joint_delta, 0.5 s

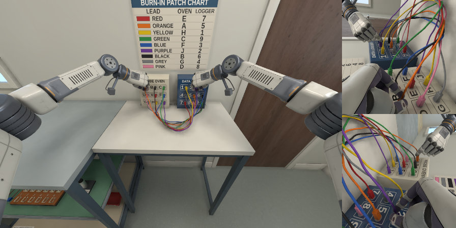R joints 104 35 -92 67 118 -48 -82, 745 -140 154, 71 3 -70, -5 100 -1, 0, tips 17 38 124, 17 55 126, 6 44 65, -10 41 58, -21 40 52. L joints 103 35 -90 64 120 -50 -87, 750 147 153, 70 -6 -71, 9 100 0, 0, tips 16 -39 124, 17 -54 125, 6 -44 64, -10 -41 58, -21 -41 52. Torso joints 519. Base. Head 0 34. Camera 135 0 400, 83 0 -56, 0 -100 0

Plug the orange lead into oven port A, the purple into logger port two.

R473457530399530459420500t498501500i500498499m500500505r499500504l500500503 L476454529396526460420500t500492498i501508497m500499498r499498498l500500499 B500500500 E499500
